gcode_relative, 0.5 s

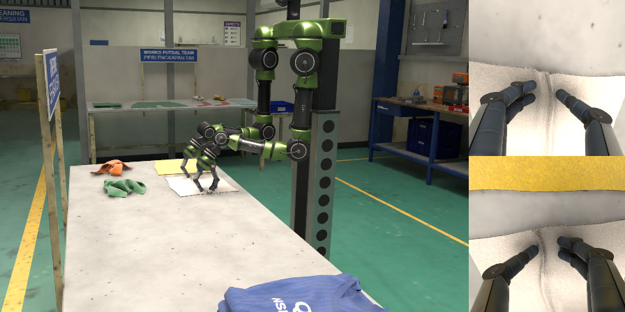R 476 -156 819, 1 0 -100, -100 3 -1, 28, tips 0 -21 145, 12 24 146, -12 24 146. L 470 76 819, 1 0 -100, 100 3 1, 30, tips 0 23 145, 12 -24 146, -12 -25 146. Base. Camera 996 1951 1441, -32 -92 -23, -94 33 1

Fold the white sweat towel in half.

T1 G91 G1 X0.0 Y0.0 Z0.0 A0.0 B0.0 C0.0 S15.0
T1 M100 (thumb) 0.0 5.2 -0.2
T1 M100 (index) 0.0 -5.8 0.4
T1 M100 (middle) 0.0 -4.2 0.3
T2 G91 G1 X0.0 Y0.0 Z0.0 A0.0 B0.0 C0.0 S13.9
T2 M100 (thumb) 0.0 -6.7 -0.4
T2 M100 (index) 0.0 5.9 -0.4
T2 M100 (middle) 0.0 7.4 -0.6
